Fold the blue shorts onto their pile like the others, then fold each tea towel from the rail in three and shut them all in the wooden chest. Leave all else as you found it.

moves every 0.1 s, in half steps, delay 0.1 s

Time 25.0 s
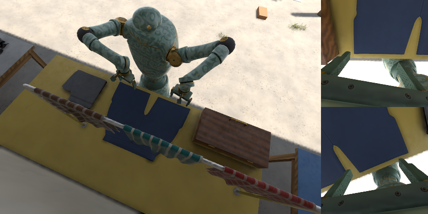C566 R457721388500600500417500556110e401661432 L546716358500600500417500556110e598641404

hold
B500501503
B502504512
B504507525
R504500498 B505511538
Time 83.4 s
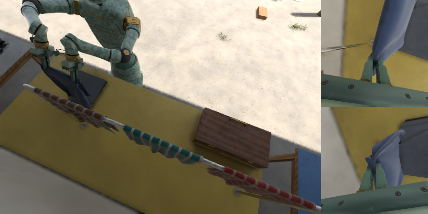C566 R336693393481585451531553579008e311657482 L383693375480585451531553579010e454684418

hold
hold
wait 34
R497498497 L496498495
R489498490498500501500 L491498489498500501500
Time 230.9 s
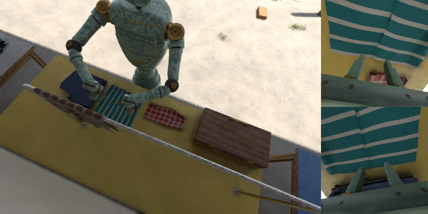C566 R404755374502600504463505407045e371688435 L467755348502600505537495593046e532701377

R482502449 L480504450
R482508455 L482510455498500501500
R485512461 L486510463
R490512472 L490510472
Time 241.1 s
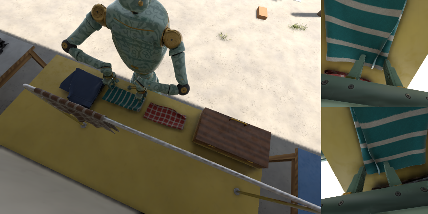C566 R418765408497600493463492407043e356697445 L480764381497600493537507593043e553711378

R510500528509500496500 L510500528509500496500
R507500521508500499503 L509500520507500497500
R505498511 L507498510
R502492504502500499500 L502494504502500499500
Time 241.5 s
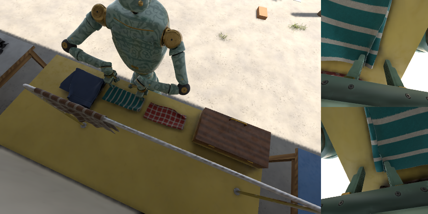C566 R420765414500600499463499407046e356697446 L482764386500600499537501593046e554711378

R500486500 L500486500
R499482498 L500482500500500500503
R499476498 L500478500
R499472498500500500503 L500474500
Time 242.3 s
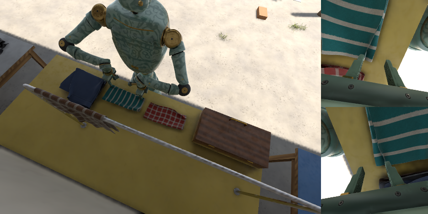C566 R419756413500600500463500407049e354692443 L482755386500600500537500593049e553707374

R498474495 L499474498
hold
R501498502
hold
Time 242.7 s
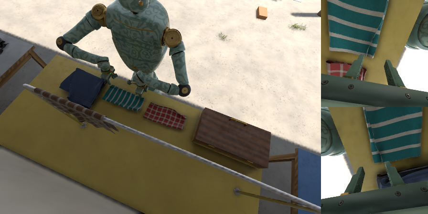C566 R419750412500600500463500407049e354689442 L482750386500600500537500593049e552703371

L499498498
R497498499 L501494488
R496498495 L507486475
R491496491 L514478459e520482496
R489492490 L521470445e526476495
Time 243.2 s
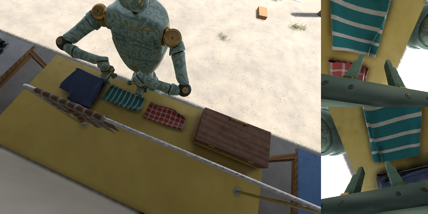C566 R418750412500600500463500407049e353688442 L482749383500600500537500593049e553702370

R486490489 L527464433
R484492488 L532460429
R482494488 L541460434
R483494492 L547460442
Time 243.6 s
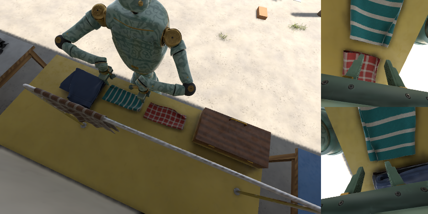C566 R416748409500600500463500407049e352686443 L488742370500600500537500593049e560696369

R487496495 L555462456
R488498497 L559464465498500501497
R488498497 L564466472495500502497
R487498499 L567466473495500502497
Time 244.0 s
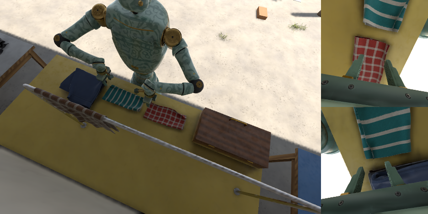C566 R412748408500600500463500407049e351685444 L499734360500600499537501593048e570688371

R487500499 L571468473494500501500e562470536
R487500499 L574468474494498501500
R487500499 L575470478495500502500
R486500502 L579470480493500503497
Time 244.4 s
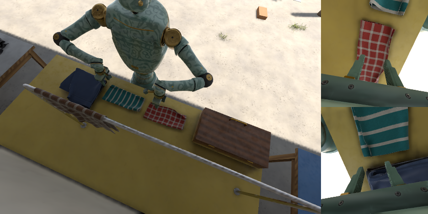C566 R410748407500600500463500407049e350685446 L513727354498600495537506593045e583681378

R486500504 L582470483493500503500
R488498503 L585470484495500502500
R488498503 L580474488495500502500
R490500502 L573480492494500501500
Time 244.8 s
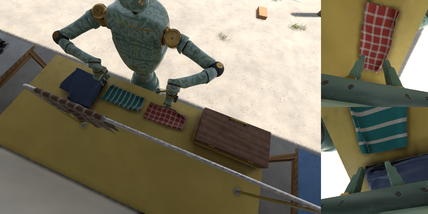C566 R407748408500600500463500407049e348684449 L530721351496599490537511592042e596669390

R493500503 L557484496
R495500502 L541488499498500501497
L522494499
hold
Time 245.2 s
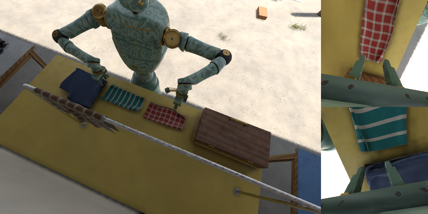C566 R405748408500600500463500407049e348683451 L542718349495599487537514592041e602657400

hold
hold
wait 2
B500501500
B500506500
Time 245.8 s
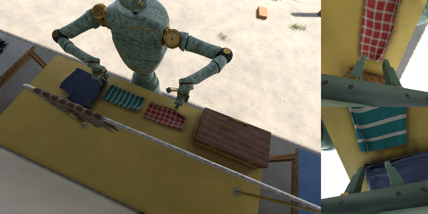C566 R405748408500600500463500407049e348683451 L543718349495599487537514592039e602656401

B500512500
R502498499 B500519499
B500526499
B501532499
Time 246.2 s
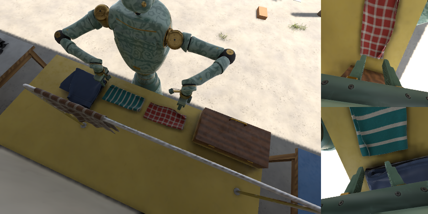C566 R410748406500600500463500407049e352683449 L548717347495599487537514592039e606656399

B501537499
B501542499
B500547499
B500551499
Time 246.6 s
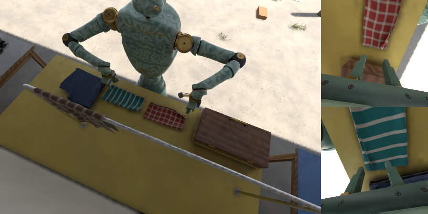C566 R425748400500600500462500407049e366683444 L563717341495599487537514592039e620656393

B500553498
B501556498
B501557498
B501558499
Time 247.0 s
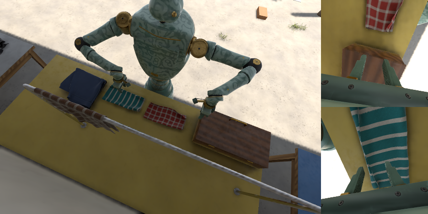C566 R446748392500600500462500408049e386683436 L583718332495599487538514592039e640656385

B501558499
B501557499
B501555498
B500552498
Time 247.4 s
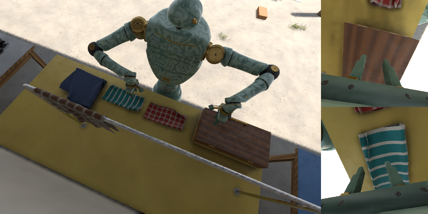C566 R468748383500600500462500408049e408683428 L605718323494599487538514591039e662656375

B500549499
B500546499
B501541499
B501536499
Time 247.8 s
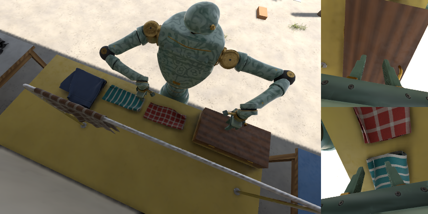C566 R486748376500600500461500408049e427683420 L623718315494599488539514591039e681656367

B501530499
B500524499
B500517499
B500510500
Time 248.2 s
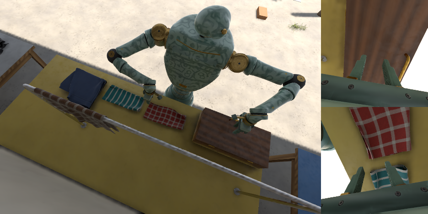C566 R497748372500600500461500408049e440683416 L634718310494599488539514591039e693656361

hold
hold
hold
hold
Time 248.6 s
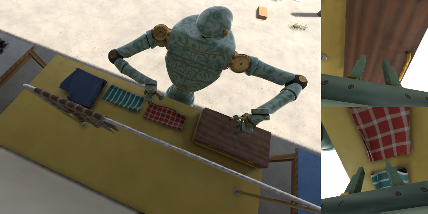C566 R498748371500600500461500408049e442683415 L635718310494599488539514591039e696656360

hold
L507502506
L514502516498500501500
L522506525495500502500
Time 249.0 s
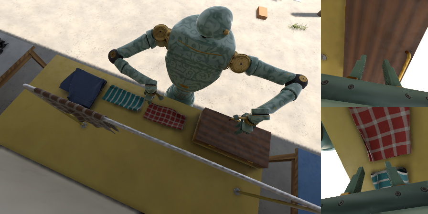C566 R498748371500600500461500408049e442683415 L636718310494599487539514591039e696655361

L528508534495498502500
L536510541495498502500
L542512545493498503500
L543512547493498503500
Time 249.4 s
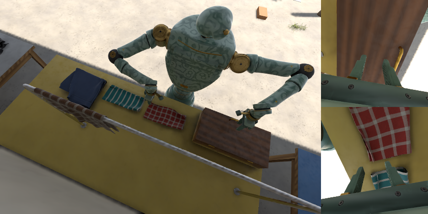C566 R498748371500600500461500408049e442683415 L642720317493598483538518591039e698646370

L543512547493498503500
L538512542493498503500
L534510537e502476558
L524508529496500502500
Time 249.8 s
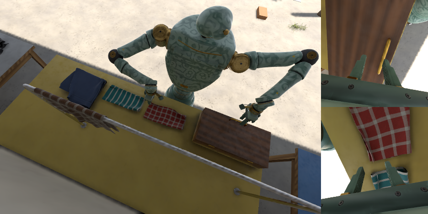C566 R498748371500600500461500408049e442683415 L650723326491597478536524590039e698635384

L518506521
hold
L503500503
hold
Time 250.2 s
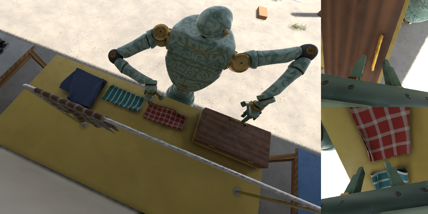C566 R498748371500600500461500408049e442683415 L653724330490597476536526590039e698633391

hold
L500512500
L501524497
L500530496
L500530496
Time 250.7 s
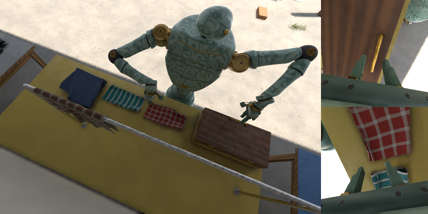C566 R498748371500600500461500408049e442683415 L654726330490597477536525590039e699634389

L498530496
L500530496
L500530496
L500528496
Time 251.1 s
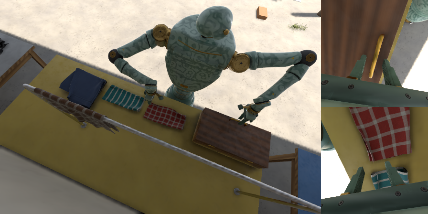C566 R498748371500600500461500408049e442683415 L653733329490597477536525590039e699638384

L499518498
hold
hold
hold
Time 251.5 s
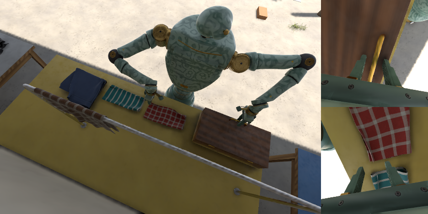C566 R498748371500600500461500408049e442683415 L653737328490597477536525590039e700640382

L500498500499500498491
hold
hold
hold
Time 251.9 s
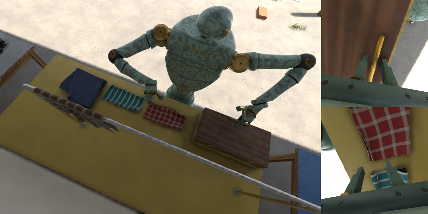C566 R498748371500600500461500408049e442683415 L653737328491597476536525590030e700640382

L501500502500500500490
hold
hold
hold
L500500500500500500490
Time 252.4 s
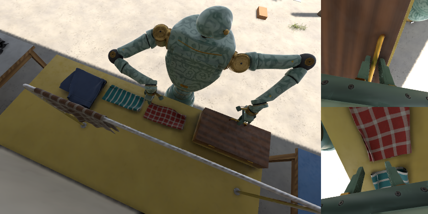C566 R498748371500600500461500408049e442683415 L653737328491597476536525590020e700640382

hold
hold
hold
L501500502500500500489
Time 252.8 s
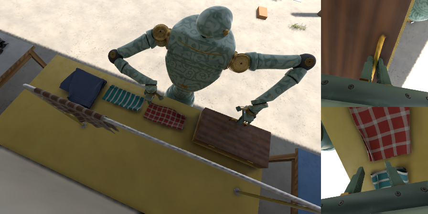C566 R498748371500600500461500408049e442683415 L653737328491597476536526590011e700640382

hold
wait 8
L501494502
L501490502
L500480500503498501500
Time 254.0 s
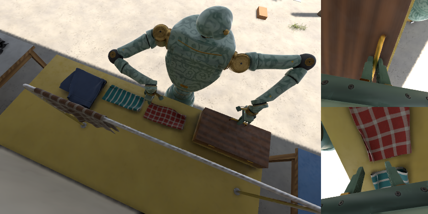C566 R498748371500600500461500408049e442683415 L653736328491597476536525590010e700640382

L499474498
L498468496502498499500e501494513
L498466495502498499500e500494511
L497464493502498499500
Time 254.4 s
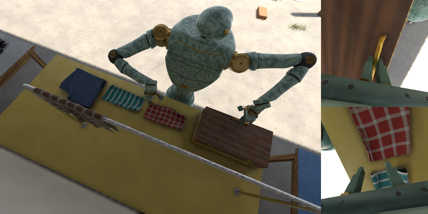C566 R498748371500600500461500408049e442683415 L653731327491597478536523590010e699639383

L498466490502498499500
L498466490502498499500
L497466488502498499500
L496466486501498497500
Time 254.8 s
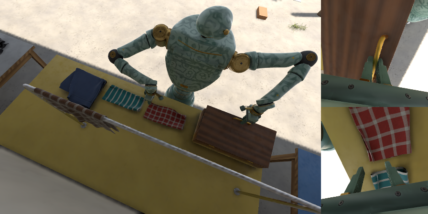C566 R498748371500600500461500408049e442683415 L652725325492598481536521591010e699637384

L496466486501498497500
L495468485502498499500
L494470485502498499500
L494474485502498499500
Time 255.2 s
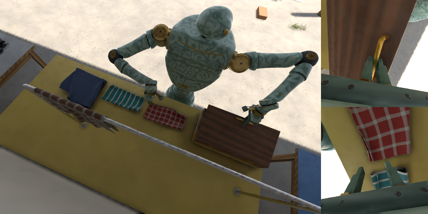C566 R498748371500600500461500408049e442683415 L651718322493598484537518591010e699636382

L494476487
L495482489500498500500
L496488491
L498492495
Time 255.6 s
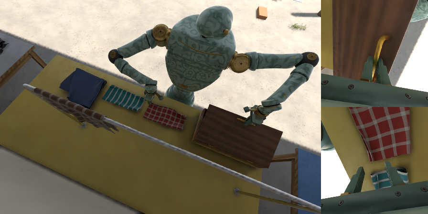C566 R498748371500600500461500408049e442683415 L650714320494599485537516592010e698636381

hold
hold
L498494495500498500500
L496488491
L494480485502498499500
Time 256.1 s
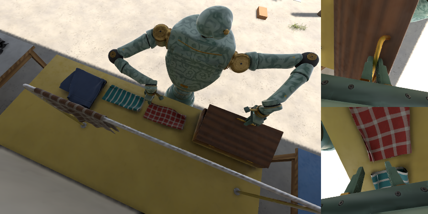C566 R498748371500600500461500408049e442683415 L650713320494599485537516592010e698636380

L493474479502498499500
L490468474502498499500e498516475
L489466470504498498500e499522468
L485466467504498498500
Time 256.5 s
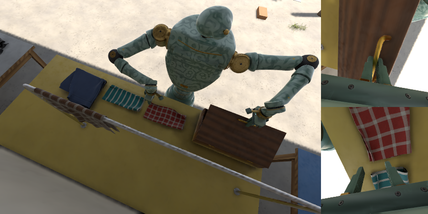C566 R498748371500600500461500408049e442683415 L649708316494599488537513592010e698638376

L485468465504498498500
L485470465
L484472463502498499500
L483472462504498498500
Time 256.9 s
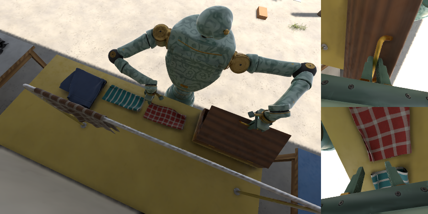C566 R498748371500600500461500408049e442683415 L646701310496600491537509592010e697643368

L483476462505498498500
L484478463504498498500e468620427
L480482461502498499500e458598431
L479482457502498499500e454554435
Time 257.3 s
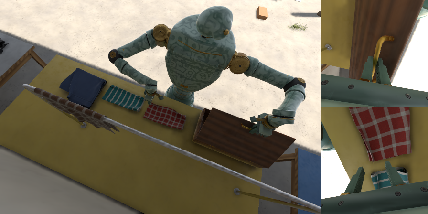C566 R498748371500600500461500408049e442683415 L644695302498600496537505593010e693661355

L478482455504498498500e457520443
L478484455504498498500e464502453
L478486455504498498500e466492458
L479488457504498498500e464488459
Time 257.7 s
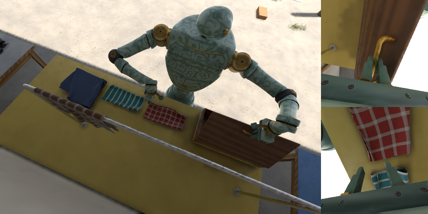C566 R498748371500600500461500408049e442683415 L641691294499600498537502593010e685667343

L479490457504498498500e462488460
L477492458504498498500e464486463
L477494458503498497500e463486466
L477496458503498497500e461484467
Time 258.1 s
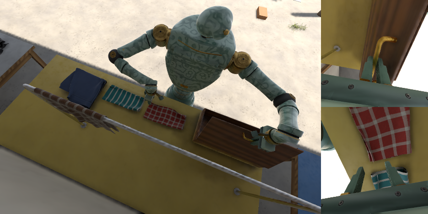C566 R498748371500600500461500408049e442683415 L637689285500600502537498593010e677664335

L477496458504498498500e459484468
L477498458504498498500e458486468
L477500458504498498500e459482472
L478502461504498498500
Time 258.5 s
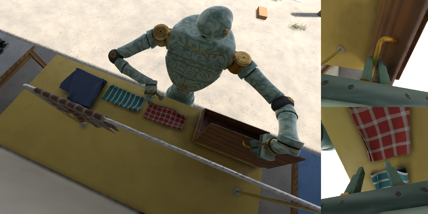C566 R498748371500600500461500408049e442683415 L633688275502600505537495593010e669661329

L481502467
L485502476501498497500e471490484
L488500483e481488491
hold
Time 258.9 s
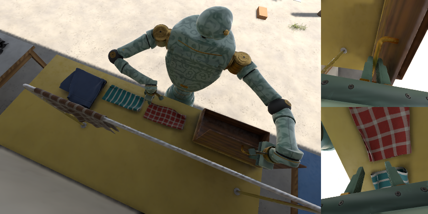C566 R498748371500600500461500408049e442683415 L631689268503600508537492592010e662658324

L495498498
hold
hold
L493500494500498500500
L491500489
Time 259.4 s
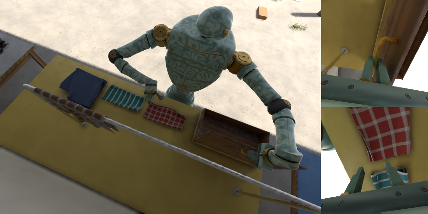C566 R498748371500600500461500408049e442683415 L630689267503600508537491592010e660658323

L489502485502498499500
L488502483e479490492
L488502483e478490490
L491502484499498498500e478492490
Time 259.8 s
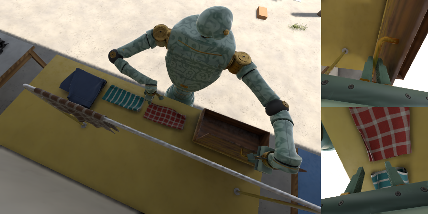C566 R498748371500600500461500408049e442683415 L629690264503599510537490592010e656657321

L491500491
L494498496500498500500
hold
hold
